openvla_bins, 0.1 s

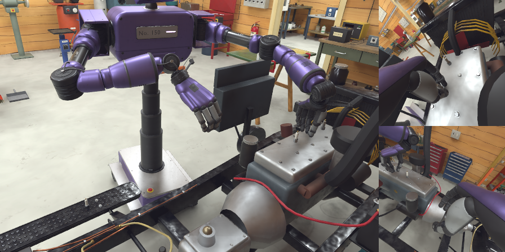R 92 -28 1450, 20 75 62, 69 34 -64, 66, tips 26 36 218, 37 128 220, 7 128 219, -22 129 212, -48 132 191. L 699 32 1653, -5 88 47, -29 44 -85, 10, tips 26 -64 217, 37 -99 218, 7 -101 219, -22 -97 213, -48 -101 191. Camera 1677, 5 -88 -47

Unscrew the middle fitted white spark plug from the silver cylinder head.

128 128 128 128 128 128 100 128 128 128 128 128 128 128 128 128 128 128 128 128 128 128 128 130 128 128 133 131 0 128 136 130 128 126 128 128 124 130 128 128 128 128 128 128
